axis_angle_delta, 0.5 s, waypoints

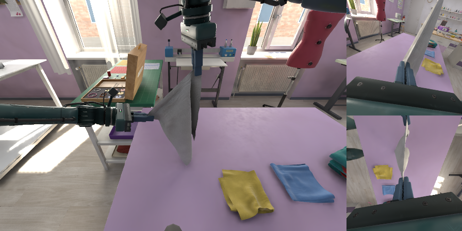R 533 -71 1203, 8 -12 -99, 96 28 4, 2. L 547 86 1023, 30 -92 -26, -95 -31 -1, 2. Base. Head 0 35. Camera 117 0 1338, 81 0 -58, 0 -100 0

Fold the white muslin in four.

right position: 0.8 -1.1 -1.3; rotation: 0.58 0.23 -0.78 7.4; gripper: 0.0
left position: 0.3 1.6 1.6; rotation: 0.96 0.15 -0.24 12.4; gripper: 0.1
base: 0.0 0.0 0.0
